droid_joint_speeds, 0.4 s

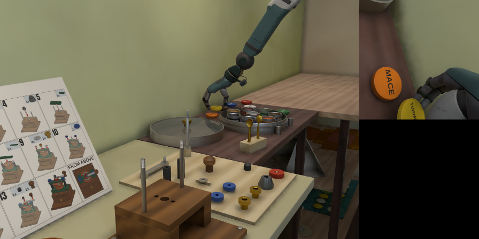R joints -3 78 70 -8 -24, 738 37 895, 10 -24 -97, 93 38 0, 47, tips 15 16 124, 24 78 125, 6 77 125. Torso joints 864. Base. Camera 160 1484 1250, 45 -86 -26, -89 -46 -1

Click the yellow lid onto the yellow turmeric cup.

[-0.22, -0.43, 0.75, -0.30, -0.01, 0.68, 0.000, 0.005, 0.000, -0.001, -0.011, -0.001, 0.000, -0.009, -0.001, 0.000, 0.000, 0.000, 0.000]
